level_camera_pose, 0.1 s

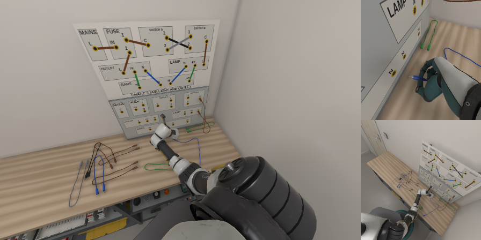R -80 701 590, -38 84 39, 91 25 34, 0, tips 18 35 106, 21 56 108, 6 45 63, -10 43 56, -22 42 51. Base. Head -43 43. Camera 750, 0 68 73, 100 0 0
R480675397462584539591525534000t500500500i500500500m500500500r500500500l500500500 B500500500 E500500

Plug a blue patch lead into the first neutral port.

R475674402467585541594525524000t502510495i500492496r500499500l501500500 E499500
